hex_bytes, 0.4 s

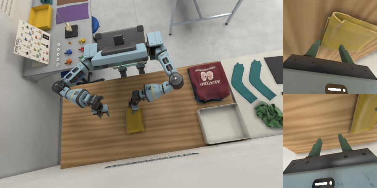R -384 1087 198, 4 95 -30, 99 1 17, 54. L -186 1208 275, -29 92 -27, 23 -20 -95, 62. Base. Camera 1270, -8 94 32, 100 9 0

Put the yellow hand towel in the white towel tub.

8008008008008008008328647A78F98008008007ED800800800
